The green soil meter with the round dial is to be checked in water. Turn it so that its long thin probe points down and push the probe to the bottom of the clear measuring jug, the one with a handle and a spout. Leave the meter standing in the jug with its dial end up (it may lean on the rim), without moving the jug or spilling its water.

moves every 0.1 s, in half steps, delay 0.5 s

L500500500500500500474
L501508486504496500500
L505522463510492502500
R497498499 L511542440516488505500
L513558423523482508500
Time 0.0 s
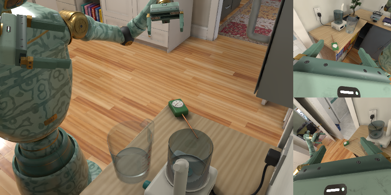C538 R453566383588532535527528408110e381598316 L515601477499536407401512506110e470636542

L515568417527478508500
L515576417527478508500e520498482
L513582423527478508500e523500476
L513586427528476510500e526498472
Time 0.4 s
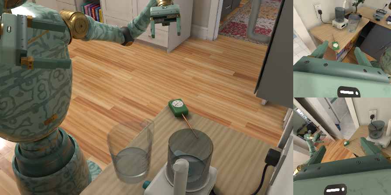C538 R453566383588532535527528408110e381598316 L516604472502540408401511503084e470636542

L512588434526476511500e527500470
L511592444526476511500e524506464
L509582457521480509500
L507564471514484506500
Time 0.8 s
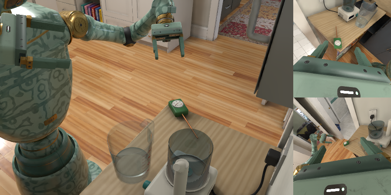C538 R453566383588532535527528408110e381598316 L519617457510555417400506492084e473635539

L504540486509490504500
L502518495
L500504500
hold
